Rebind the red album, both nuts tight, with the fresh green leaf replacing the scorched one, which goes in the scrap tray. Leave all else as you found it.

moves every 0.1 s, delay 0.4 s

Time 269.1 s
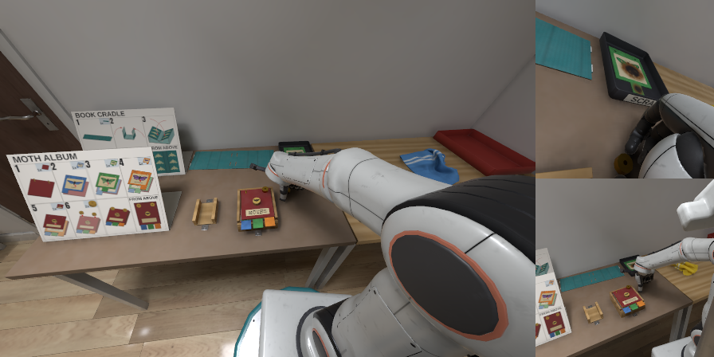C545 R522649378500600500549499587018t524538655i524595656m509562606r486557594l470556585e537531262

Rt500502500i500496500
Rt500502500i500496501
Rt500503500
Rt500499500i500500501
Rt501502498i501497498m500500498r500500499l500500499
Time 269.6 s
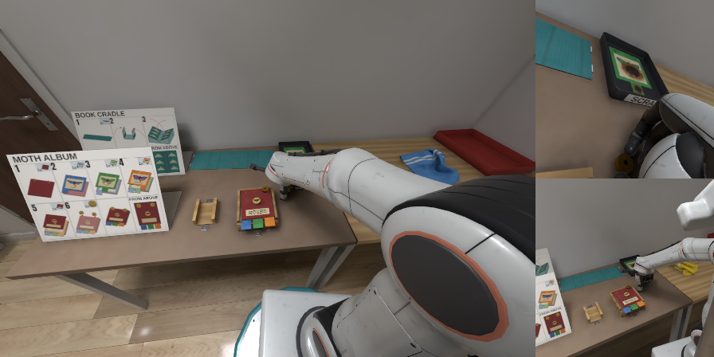C545 R522649378500600501549499587011t524543655i525589656m509562606r486557594l470556585e537531262

Rt501506497i502493496m500499495r500500496l501500496
Rt501510496i502490495
Ri501492497m500500495r500500496l501501496
Rt501509497i501491497m500500495r500500496l501501496
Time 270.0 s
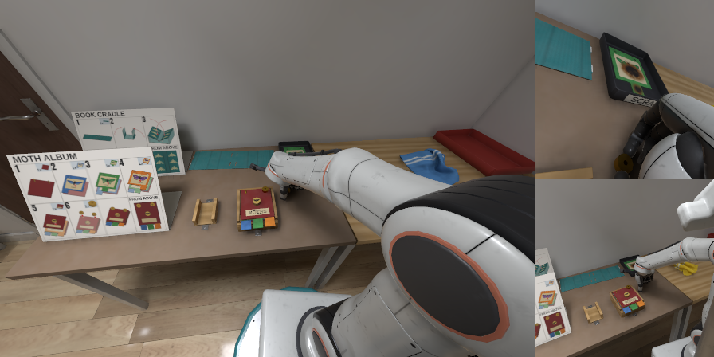C545 R522649378500600501549499587010t524543654i525588656m509562605r486557593l470556585e537531262

Rr500501496
Rm500500496r500501496l500501497
Rm500500496r500501496l500501497
hold
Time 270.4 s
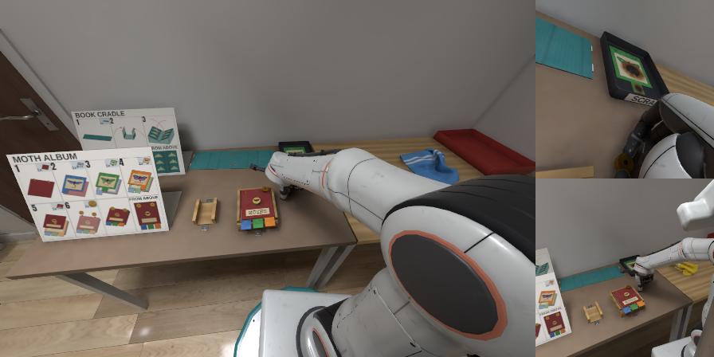C545 R522649378501600500549500587007t525545654i526586655m509561598r486557588l470556579e537531263

R500500500m500501496r500501496l500501497
R500501500
hold
Rm500502498r499502498l500501498
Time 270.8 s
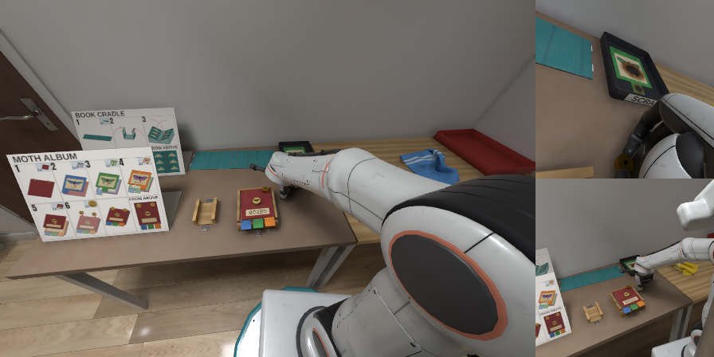C545 R521649378501600500549499587007t525545654i525586655m509561593r486558583l470558576e537531263

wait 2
R500487500
R500472499
R499457499
R496452497500499500500
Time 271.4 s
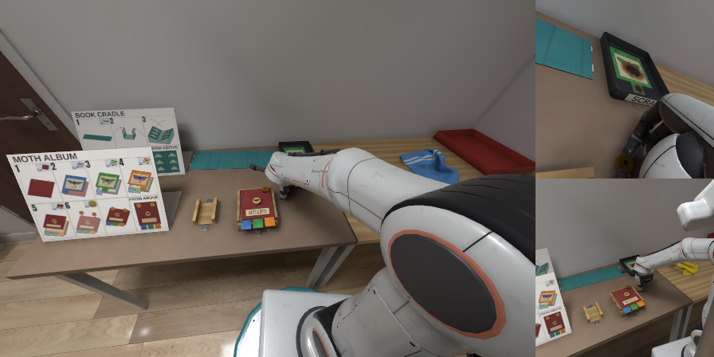C545 R521649378500600500549499587008t525545654i525586655m509564589r486560579l469559572e537531263

R484459494499494500500
R470474490499488500500
R459488487499483500500
R453495485499481501500
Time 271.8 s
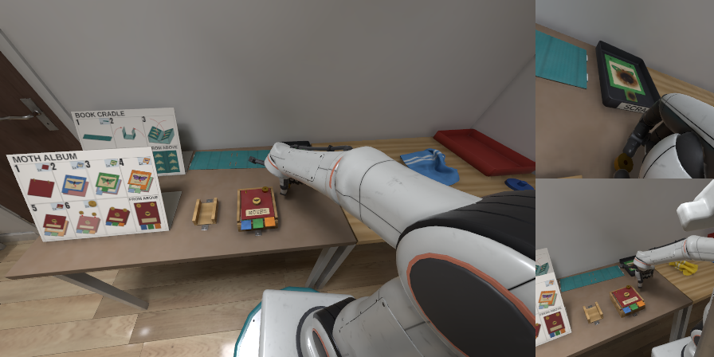C545 R521636378500600501549499587008t525545654i525586656m509564589r485560579l469559572e540531255

R451499484499481501500
R451499484500481501500
R453499485500482501500
R459499487499484502500
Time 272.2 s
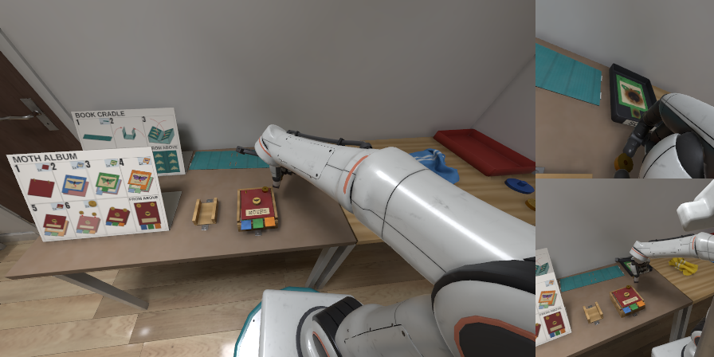C545 R507626374501600500531499595008t525545654i525586656m509564589r485560579l469559572e542531250

R470500490499488502500
R482500494500493502500
R492500497500496502500
hold
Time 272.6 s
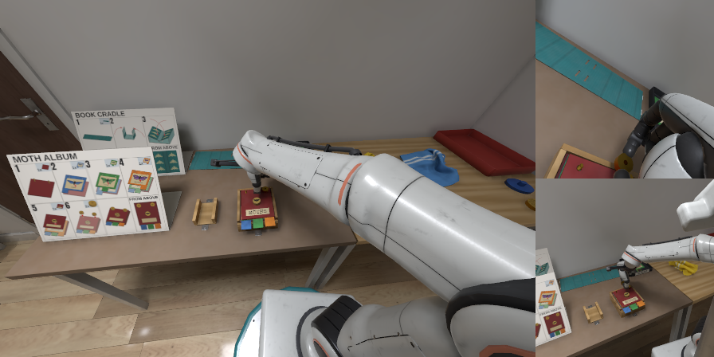C545 R486626367502600501504499600008t525545654i525586656m509564589r485560579l469559572e543531251

hold
R501506500
R500512500
R500512500
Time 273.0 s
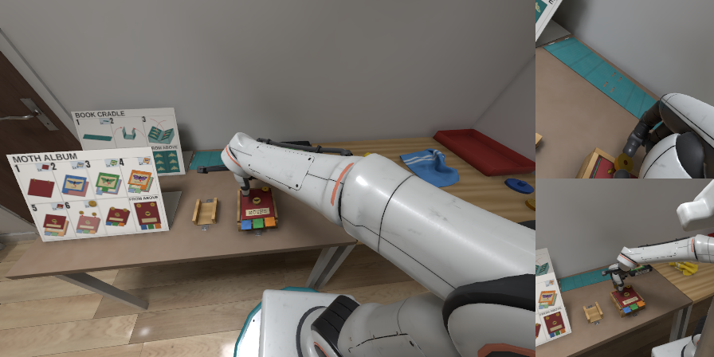C545 R479626365501600501494499600008t525545654i525586656m509564589r485560579l469559572e543531251

R500507500
R501503499
hold
R501499500
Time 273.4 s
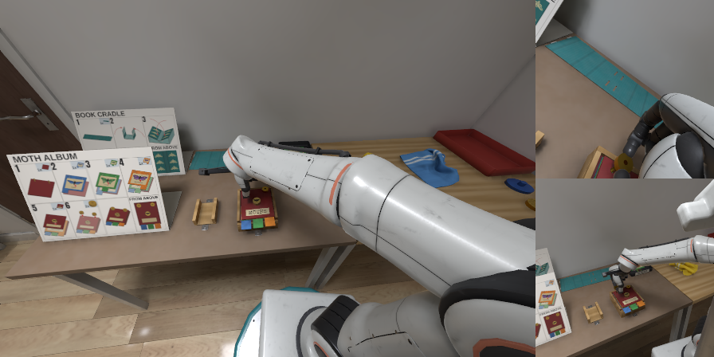C545 R479629365500600500494500600008t525545654i525586656m509564589r485560579l469559572e542531253

hold
hold
hold
R501500500
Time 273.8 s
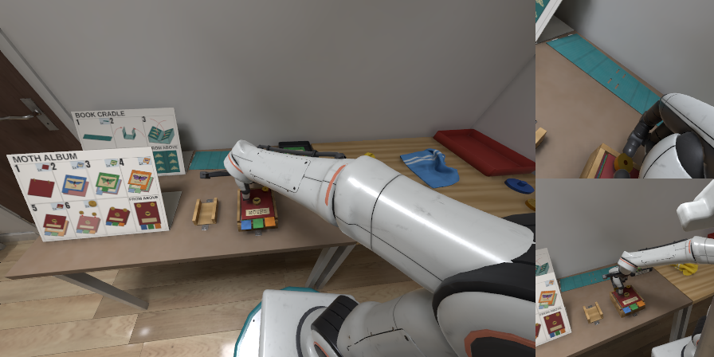C545 R479631365500600500494500600008t525545654i525586656m509564589r485560579l469559572e542531253

R501502500
R501504500
R501504499
R501503499
R501499500
hold
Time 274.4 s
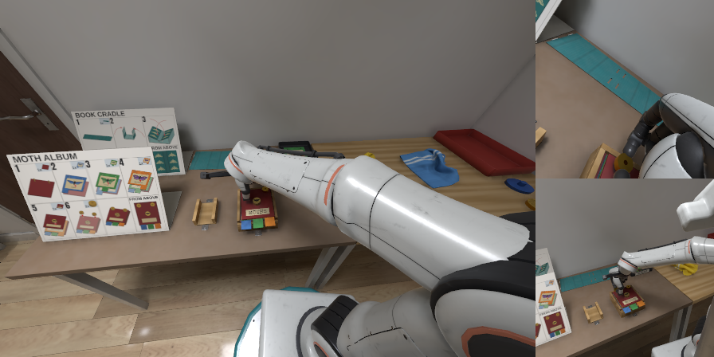C545 R479632365500600500494500600008t525545654i525586656m509564589r485560579l469559572e542531253

hold
hold
hold
hold
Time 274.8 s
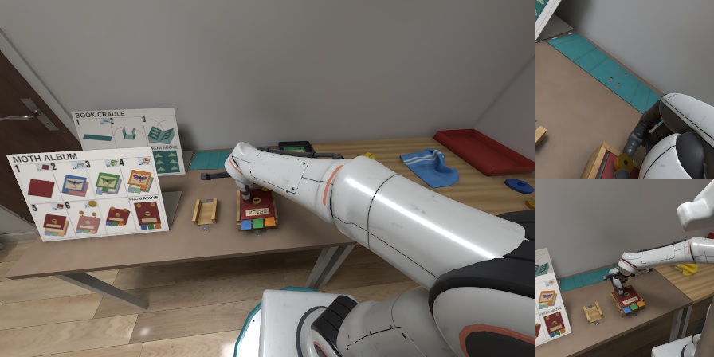C545 R479632365500600500494500600008t525545654i525586656m509564589r485560579l469559572e542531253

R500500499
hold
R501501499
R501502499
R501503499
R501499500
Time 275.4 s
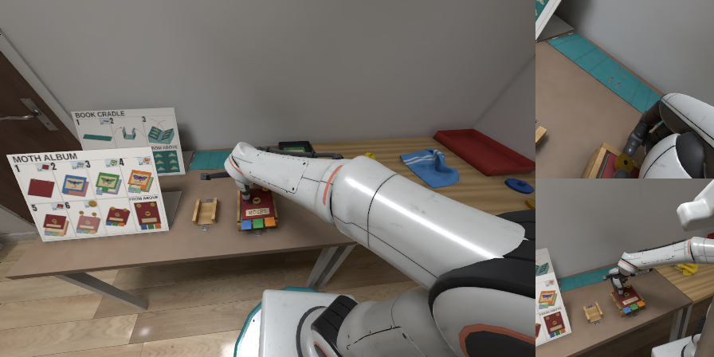C545 R479632365500600500494500600008t525545654i525586656m509564589r485560579l469559572e542531253

hold
hold
hold
hold
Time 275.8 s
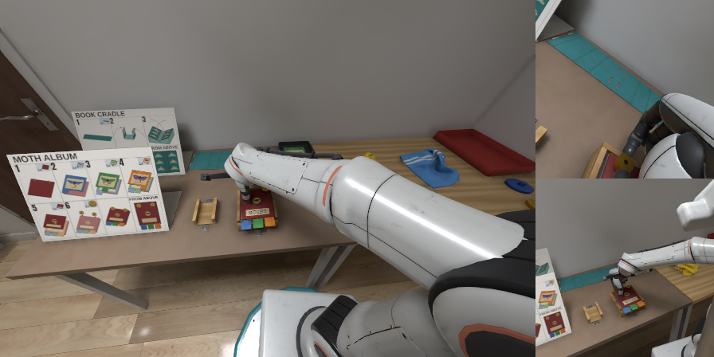C545 R479632365500600500494499600008t525545654i525586656m509564589r485560579l469559572e542531253

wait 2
R501499499
hold
R502499500
hold
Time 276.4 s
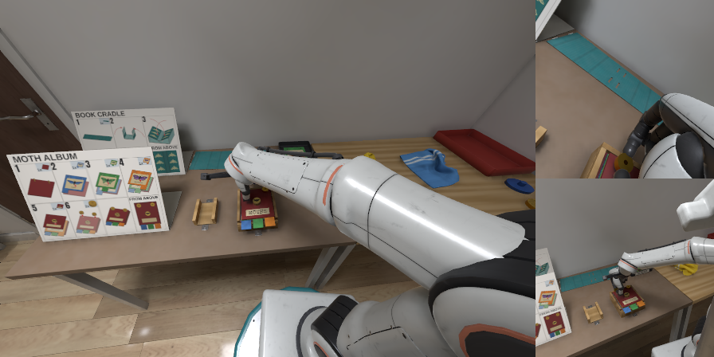C545 R479632365500600500494500600008t525545654i525586656m509564589r485560579l469559572e542531253

R501501500
R501502500t500508498r500501500
R501503500
R501499499
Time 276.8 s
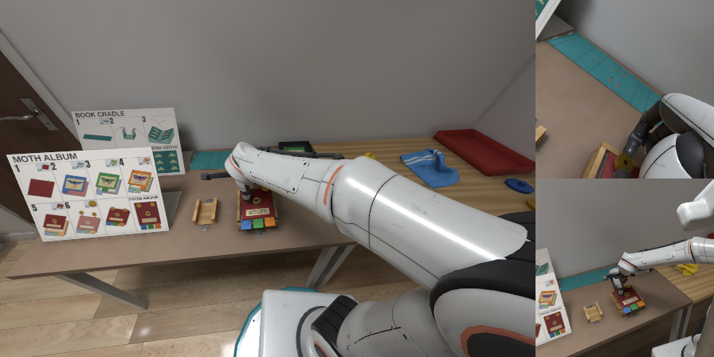C545 R479632365500600500494500600008t525545654i525586656m509564589r485560579l469559572e542531253

hold
hold
hold
hold
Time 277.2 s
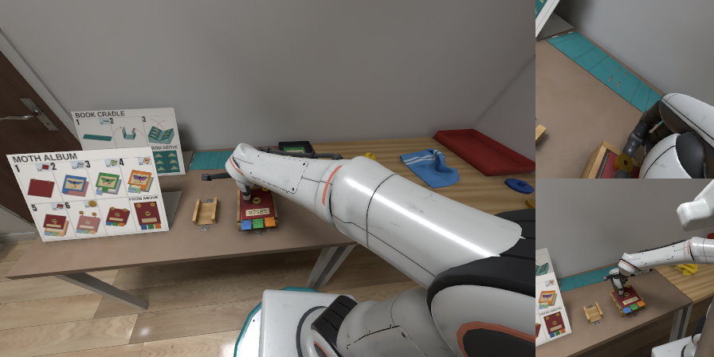C545 R479633365500600500495500600009t525545654i525586656m509564589r486561579l469559572e542531253

hold
R500499500500508500500t501507497i501492496
R500499499500516500500
R500499499500518500500i501493497
R501499499500518500500
R500499499500518500500
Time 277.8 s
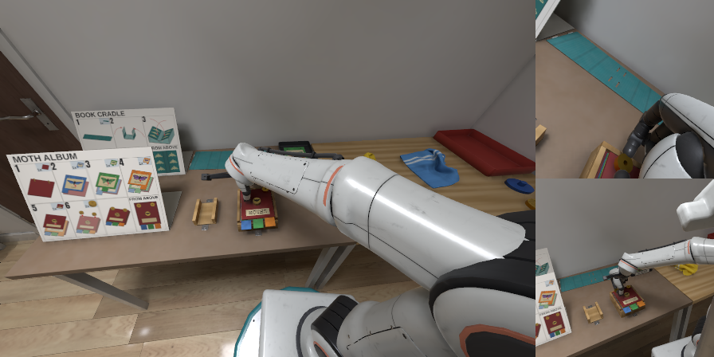C545 R479633365500600500499500600009t524545655i525586656m509564589r486561579l469559572e541531254

R500500499499520500500
R499500499499532500500
R499500498499544499500
R499500498499549499500
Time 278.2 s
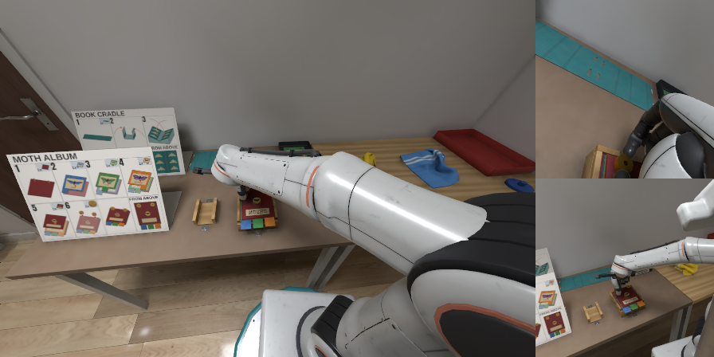C545 R479633365499600501526500596009t524545654i525586656m509564589r486561579l469559572e538531258

R499501499499552500500
R498501499499553500500
R498501499498553499500
R498501500498555500500
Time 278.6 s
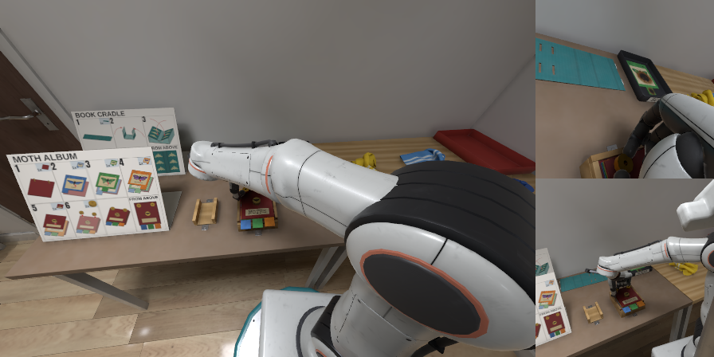C545 R479632364499600501576500565009t524545654i525586656m509564589r486561579l469559572e526533270

R499501501498554500500t501506498i501494497
R499501500498539500500t501503499i501497499
R500502500498517500500t501500500i500501500
R501501500499488501500t501499500
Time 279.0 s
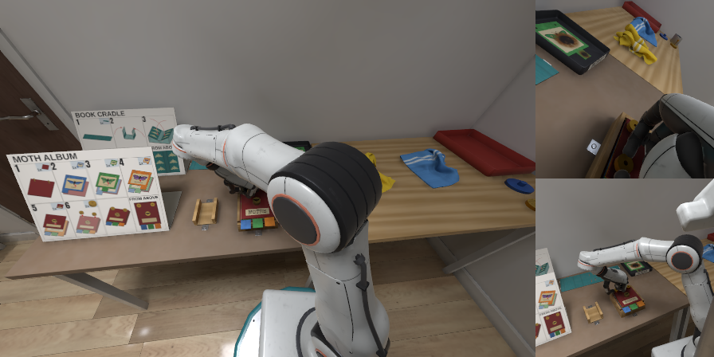C545 R478632364500600501599500489009t524545654i525586656m509564589r486561579l469559572e512541288

R502500499500462500500t500498500i499501500
R502498498500448500500t500497500i500502500
R503498499500445500500
R503498499501445500500
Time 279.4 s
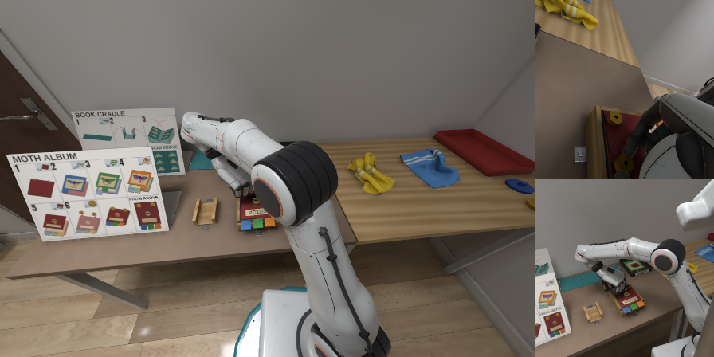C545 R478633364500600500593500463011t524544654i525588656m509564589r486561579l469559572e509545294

R502498499501447500500i499502500m500499505r500498503l501498503
R502498499501449500500
R502498499501450500500t500501500i500501500m500499508r500498506l500499504
R502498499501453501500t500502500i500499500m500499512r500498512l501498510
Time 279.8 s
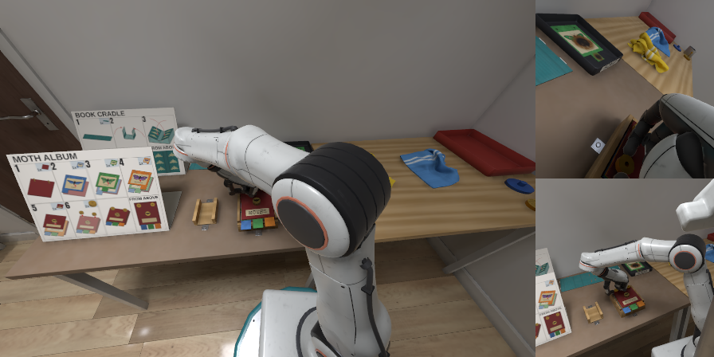C545 R479633365500600499591500542014t524541654i525590657m509564589r486561579l469559572e520535277

R502498500502458501500t501505499i501497499m500499509r500499509
R502498500501462501500t500502500i500498500m500500507r500499507
R502498500501470501500m500500502r500500502
R502498501501484502500t500503499i500495498m500500498r500500498l500500499
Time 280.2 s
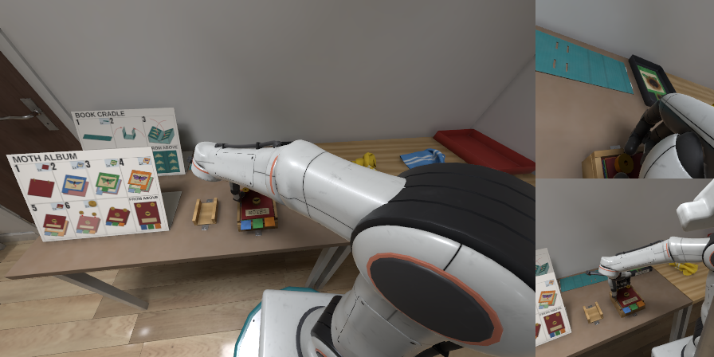C545 R479633365501600498538501593013t524542654i525591657m509562599r486558587l469557578e535531262

R502499500501501502500t501507497i502491496m500499495r500500496l501500496
R501500499501520501500t501509497i502491496r500500496l501501496
R500499499501532501500t501510497i502491497m500500495r500500496l501501496
R500499499500538500500i501492497m500500495r500500496l501501496
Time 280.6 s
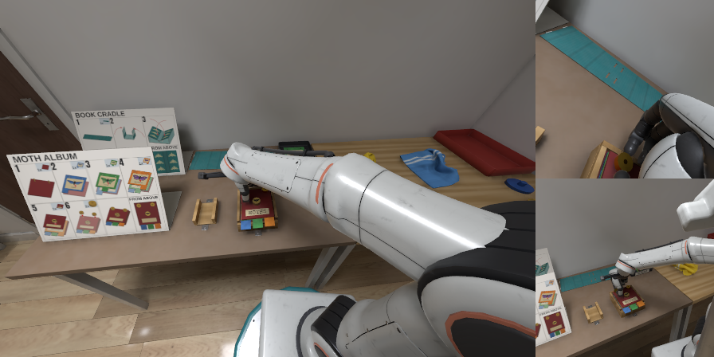C545 R479633365501600499495501600010t524544654i525589656m509562604r486557593l470556584e541531254

R499500499500544500500i501491497r500501496
R499500499500548499500i501493497m500500496r500501496l500501497
R499500499499551499500t502508497m500500496r500501496l500501497
R499501500498553500500t502506497i501496498m500500496r500501496l500501497
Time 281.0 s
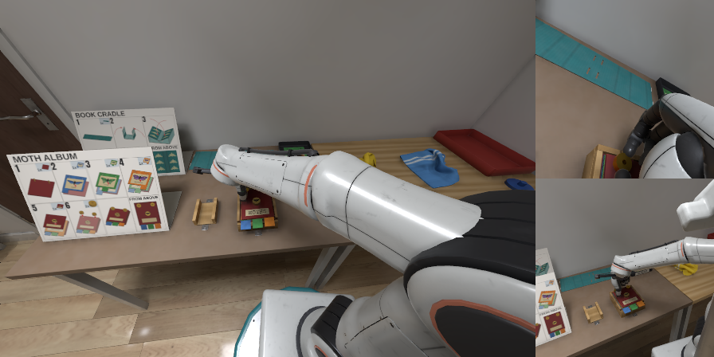C545 R479633365499600500536500593007t524546654i526586656m509561598r486557587l470557578e537531260

R499501500498553500500t502505498m500501497l500501497
R499501501498554500500i500497499m500501497r499502498
R499501501498554500500t503505498i500498499m500502498r499502498l500501499
R499501501498552500500t502504499
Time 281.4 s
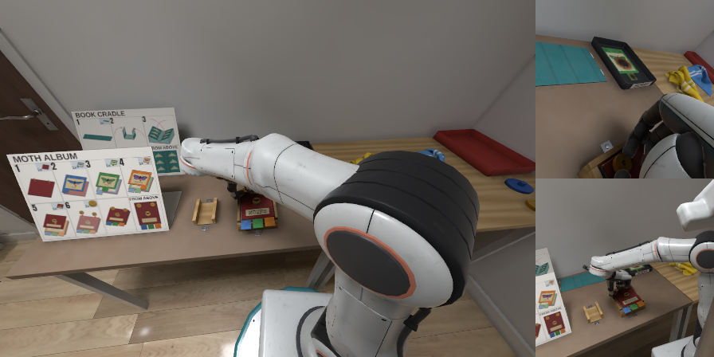C545 R479633364499600501591500543007t523545654i526586656m509561592r486558582l470558574e521535275

R500501501498532500500t501501500i501499500m500500501r500499500
R501501501498509500500t500499500i501500500r501499501l500499501
R502500500499480501500t500498500i500501500m500499501
R502500500499456501500t500498500
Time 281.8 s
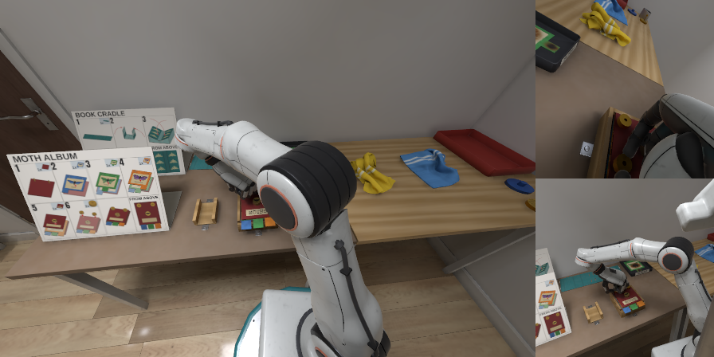C545 R478633364500600501593500464009t523545654i525587656m509563590r486560580l469559573e509544293

R502498499500446500500t500498500i499502500
R502498499501445500500t500498500
R502498499501446500500
R502498499501447500500t501500500i500502500m500499505r499499503l501499503
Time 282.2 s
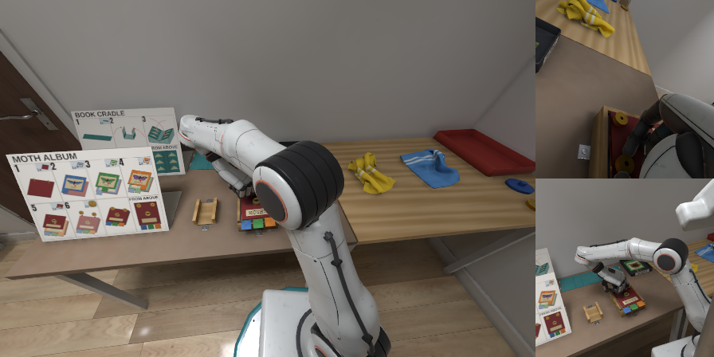C545 R478633364500600500599500486011t523543655i525588656m509562591r487559581l469558573e511542289

R502498499501448500500m500500509r499499505l502497504
R502498499501449500500t501503500i500499500m499500514r499499512l501497511
R502498500501455501500t501502500i500499500
R502498500501460501500t501504499i500496499m500500503r500500505l500500504
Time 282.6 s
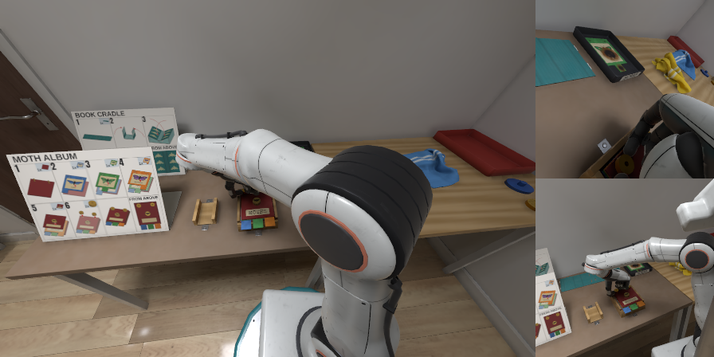C545 R479633365500600499578501563014t523541655i525590657m509562592r487559582l469558574e525533272

R502498500501463501500t500502500i500497500m500500501r500500502l500501501
R502498501502474501500t500501499i500497499r500499500
R503498501502488502500t500505498i501494497m500500497r500500497l501501498
R502499500500508502500t501509496i502491495m500500495r500500496l501501496
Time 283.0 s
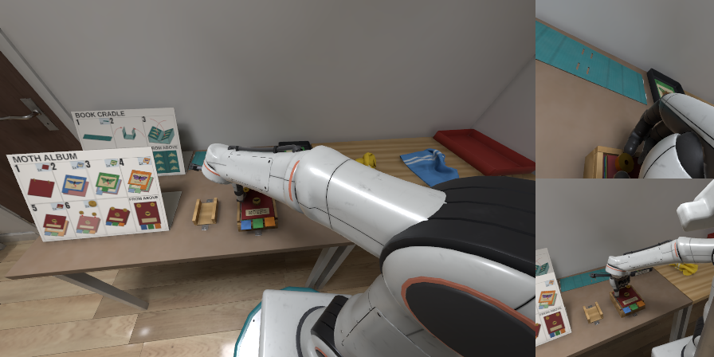C545 R479633365501600498519501598011t524544654i525590657m509561605r486557593l470555584e538531258

R501499499500525501500r500500496
R499498499501534500500t501509497i501491497m500500495r500500496l501501496
R499498499501540500500m500500496r500500496
R499499499500546500500m500500496r500501496l501501497
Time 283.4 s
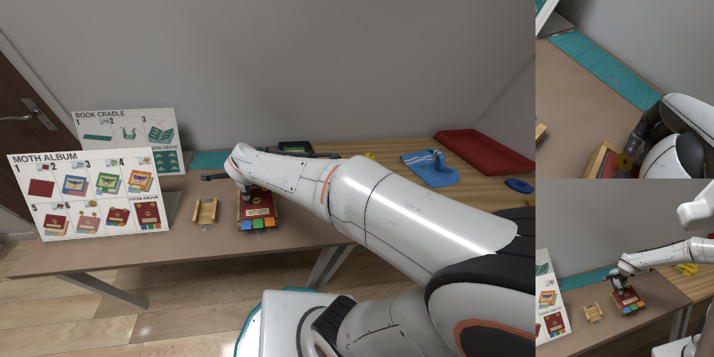C545 R479633365500600499501501600007t524546654i525587656m509561601r486557591l470556582e541531255

R499500499499549500500t502509497m500500496r500501496l500501497
R499500500499551499500t502508497i501493497m500500496r500501496l500501497
R499500500498553499500t502506498i501495498m500500496r500501496l500501497
R499501500498554500500t502506498i501496498m500501497l500501497
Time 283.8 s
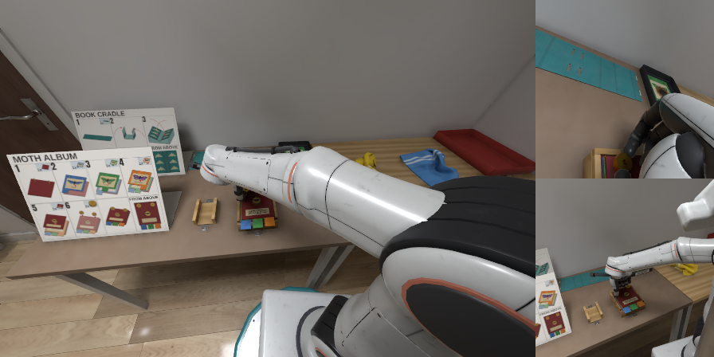C545 R479633365499600501556500583007t524546654i525586656m509561596r486557586l470557578e532531264

R499501501498555500500t502505498i501497498r499502498
R499501501498555500500i500497499m500502498r499502498
R499501501498547500500t501503499i500498499m500501499r500501499
R500501501498527500500t500501500i500499500m500499501r501499501l500500501
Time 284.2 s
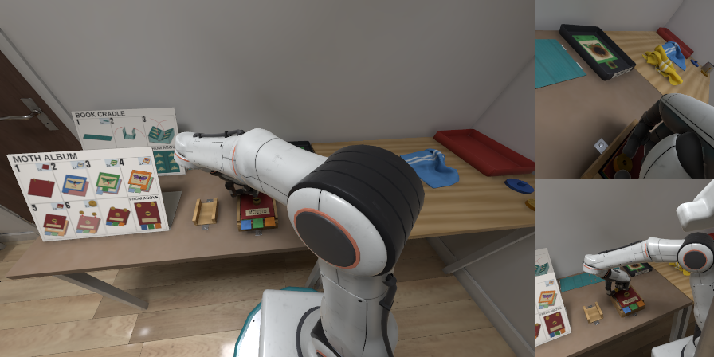C545 R478633364499600501598500518008t524545654i525586656m509562591r486558581l469559574e516537281

R500501501499509501500t500499500i500500499
R501500500t500498500i500501500r500499501
Rt501497500i500501500
Rt501497500i500502500
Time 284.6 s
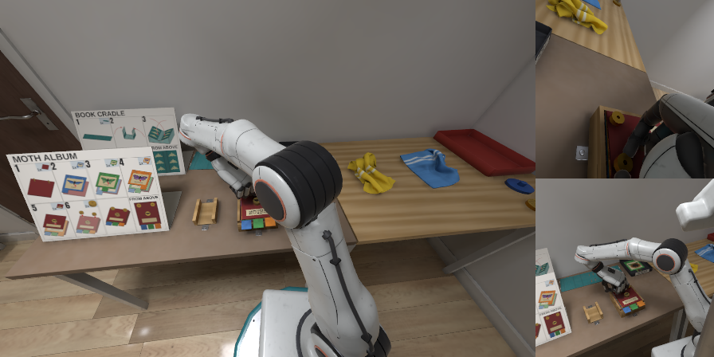C545 R477633364501600500589499455009t523545654i525587657m509563590r486559580l469559573e508546295

Ri500503500
R501500499500492500500t500499500m500500501
R501500499500470500500m500500507r500499503l500499502
R501499498500452500500m500500509r500499508l501496505
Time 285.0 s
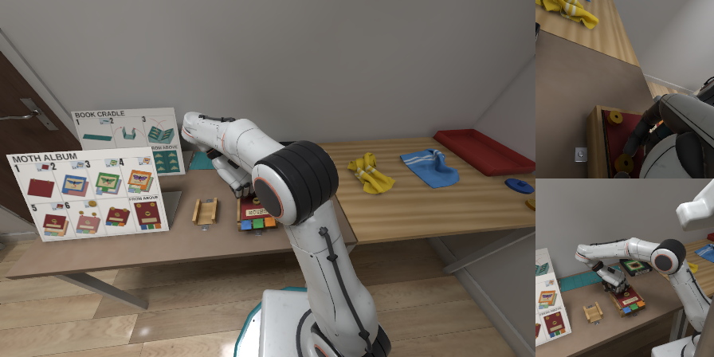C545 R477633364500600500589500455012t524542654i525589657m509562591r486558581l469559574e509546296

R502497497501446500500m500500509l501498505
R503497498501446499500m500500507r500499505
R502497499501447499500r499500503l500500502
R502498499501448500500m500500503r499500503l500500502
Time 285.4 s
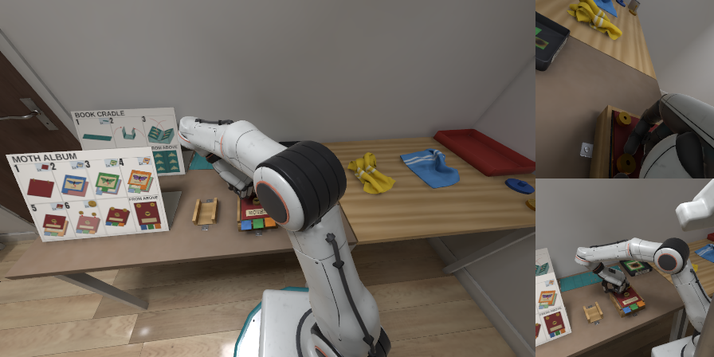C545 R478634364500600499600500493014t524541654i525591656m509561597r487557585l469557576e512541288

R502498499501449501500r500500503l500500502
R502498500502451501500t501503500i500497500r500500503l501499504
R502497500502456501500t500505500i500495500m500501501l501499504
R502498500501461501500t500505500
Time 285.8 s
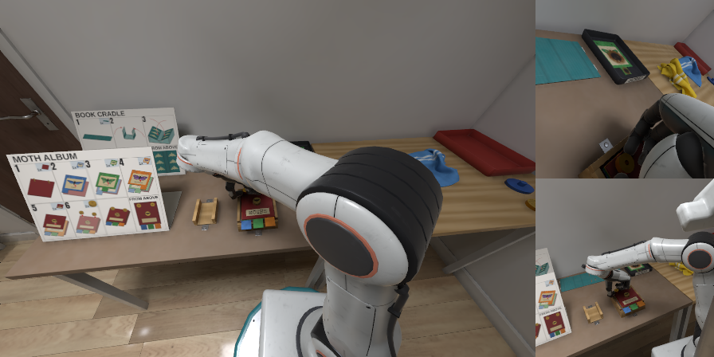C545 R479634364501600498573500568014t524541654i525592656m509561604r486557591l469556580e526533270

R502498500501466501500t500500501i500499499
R502498501501479501500t501501499i501497498m500500499r500500499l500500499
R502498501501494502500t501505497i501493496m500499495r500500496l501500496
R501499500501513502500t501509496i502490496
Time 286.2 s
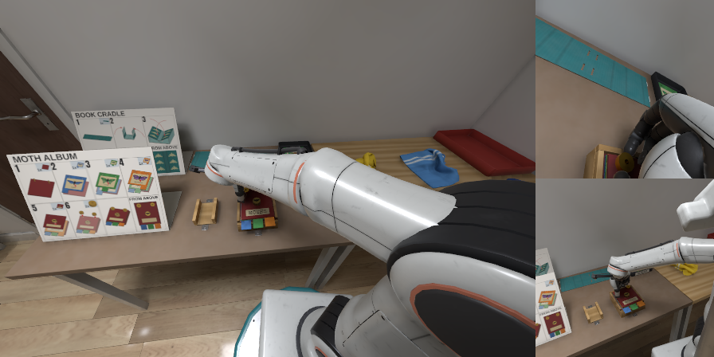C545 R479634365501600499514501599009t524545654i525589657m509562605r486557594l470555584e539531257

R501498499501528501500i501492497m500500495r500500496l501501496
R500498499501535500500t501509497i502491497m500500495r500500496l501501496
R499499499500542500500i501491497r500500496
R499499499499547500500m500500496r500501496l500501497
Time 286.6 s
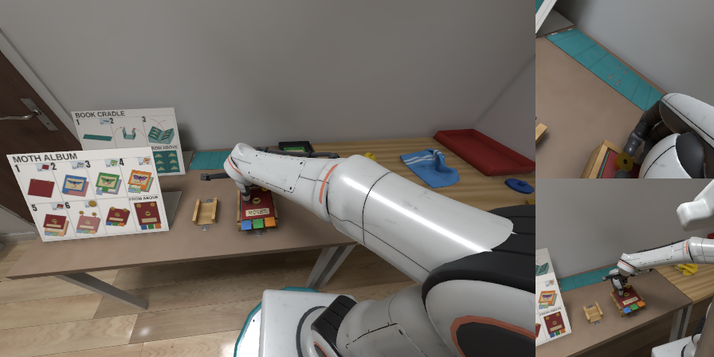C545 R479634365500600499504501600007t525545654i525587655m509561601r486557591l470556581e540531255

R499500499499550499500i501492497m500500496r500501496l500501497
R498500498499551499500t501507498i501494498m500500496r500501496l500501497
R498500499499553499500t501506498i501495498m500500496r500501496l500501497
R499500500498554499500t501505498i500496498m500501497
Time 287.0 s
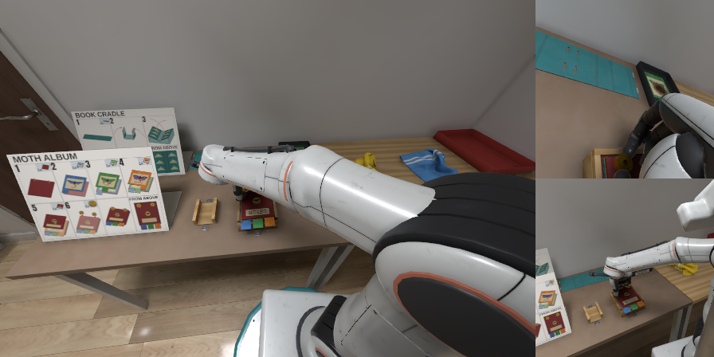C545 R479633364499600500561501579007t524545654i525586656m509561596r486557586l470557577e531531265

R499501500498556500500t501504498i500497498m500502498r499502498l500501498
R499501500498555501500t501503499i500498499r499502500l500501500
R499501500499541500500t501501500i500499500m500500501r500501500
R499501500499520500500t500501500i500499500m500499501r501499501l500499501
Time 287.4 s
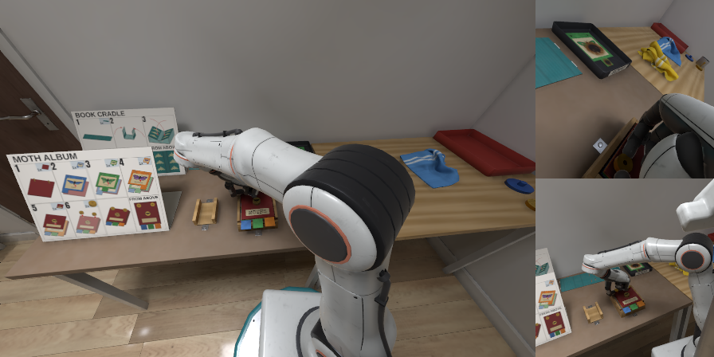C545 R478633364500600501599500512008t523545655i525586656m509562591r486558581l469558573e515538283

R500500499499491501500t500499500i500501500
R502499499499464501500t500498500i500501500m500499500r500499500
R502498499500449500500t500497500i500502500
R502498499500445499500t500497500i500502500
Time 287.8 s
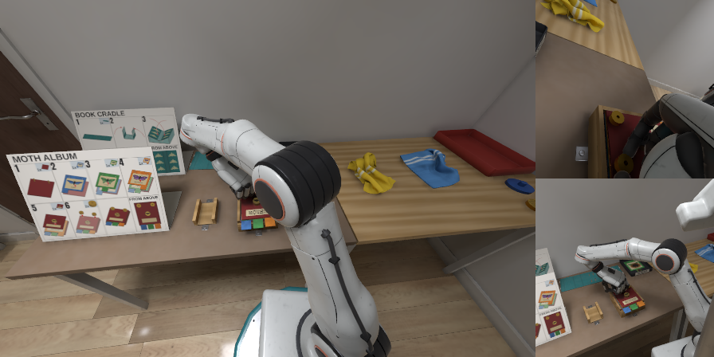C545 R477633364501600501589500455009t523544655i525587657m509562591r486559581l469559573e508546295

R502498499501445499500t500498500i499502500
R502498499501446500500t501500500i500502500m500500504r500499503l501500502
R502497499501448501500m500500506r500500504
R502498500501450501500m500500508r500499506l500499502
